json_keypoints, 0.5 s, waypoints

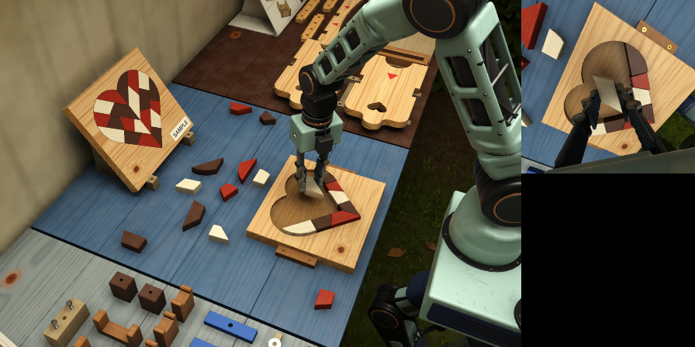R 400 -92 879, 0 0 -100, -70 -71 0, 31. Base. Camera 174 709 1735, 28 -64 -71, -91 -41 1
{"arm": {"points": [400.1, -92.4, 999.0, 417.8, -74.4, 879.0, 382.2, -110.5, 879.1]}, "base": [0.0, 0.0, 0.000]}

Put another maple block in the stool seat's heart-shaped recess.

{"arm": {"points": [400.4, -92.2, 997.1, 416.0, -76.0, 877.2, 384.4, -107.9, 877.1]}, "base": [-0.2, -0.1, 0.000]}
